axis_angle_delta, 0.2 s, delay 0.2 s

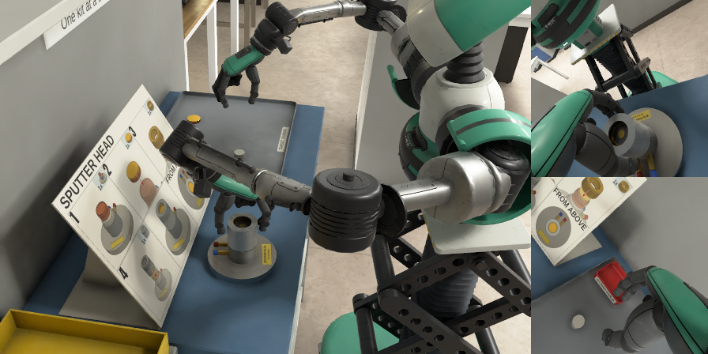R 495 -249 1012, 0 0 -100, 96 26 0, 50, tips 15 14 124, 23 79 125, 6 79 125, -10 40 66, -22 39 60. L 461 143 944, 0 -2 -100, 96 28 0, 65, tips 15 -7 124, 24 -86 125, 6 -87 125, -10 -40 66, -22 -39 60. Base. Camera 417 956 1643, 0 -81 -58, -100 -3 3

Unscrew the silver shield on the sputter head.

right position: 0.0 0.0 0.0; thumb: 0.0 0.0 0.0; index: 0.0 0.0 0.0; middle: 0.0 0.0 0.0; ring: 0.0 0.1 0.0; little: 0.0 0.0 0.0
left position: 0.0 0.0 0.0; rotation: 0.03 0.01 -1.00 20.5; gripper: 4.5; thumb: 0.1 -1.6 -0.1; index: -0.1 0.9 0.0; middle: 0.0 0.9 -0.1; ring: 0.0 0.0 -0.2; little: 0.1 -0.1 -0.2
base: 0.0 0.0 0.0
